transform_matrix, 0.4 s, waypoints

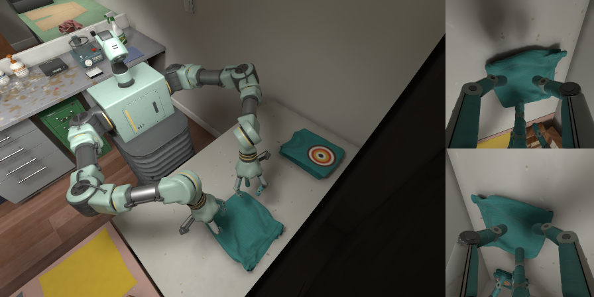R 634 -80 120, 24 19 -95, -90 40 -15, 49, tips 0 -33 147, 28 16 147, -28 16 147. L 635 86 123, 25 -19 -95, 90 40 16, 49, tips 0 33 147, 28 -17 147, -28 -16 147. Base. Camera 896 -237 901, -48 39 -78, 69 72 -6
right matrix: -0.352 -0.904 0.243 0.634 -0.898 0.399 0.185 -0.080 -0.264 -0.153 -0.952 0.120; gripper: 0.049; thumb: 0.000 -0.033 0.147; index: 0.028 0.016 0.147; middle: -0.028 0.016 0.147
left matrix: -0.350 0.904 0.247 0.635 0.898 0.399 -0.187 0.086 -0.267 0.157 -0.951 0.123; gripper: 0.049; thumb: 0.000 0.033 0.147; index: 0.028 -0.017 0.147; middle: -0.028 -0.016 0.147
base: 0.000 0.000 0.000

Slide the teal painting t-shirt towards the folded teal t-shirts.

right matrix: -0.334 -0.911 0.240 0.625 -0.908 0.380 0.176 -0.079 -0.252 -0.159 -0.955 0.119; thumb: 0.000 -0.032 0.147
left matrix: -0.333 0.912 0.241 0.626 0.907 0.380 -0.182 0.084 -0.257 0.158 -0.953 0.122; gripper: 0.050; thumb: 0.000 0.032 0.147; index: 0.028 -0.016 0.147
